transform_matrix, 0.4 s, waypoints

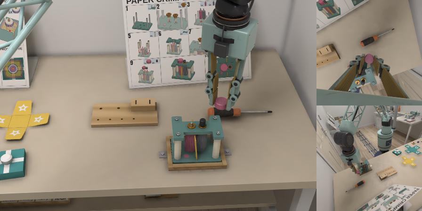R 609 -728 128, 0 0 -100, -50 -86 0, 37. Base. Camera -322 -510 869, 77 -3 -63, -5 -100 0
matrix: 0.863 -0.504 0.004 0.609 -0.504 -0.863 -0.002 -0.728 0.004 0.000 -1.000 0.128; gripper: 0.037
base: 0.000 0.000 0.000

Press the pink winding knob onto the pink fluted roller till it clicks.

matrix: 0.625 -0.781 -0.002 0.570 -0.781 -0.625 0.003 -0.686 -0.003 -0.001 -1.000 0.175; gripper: 0.027
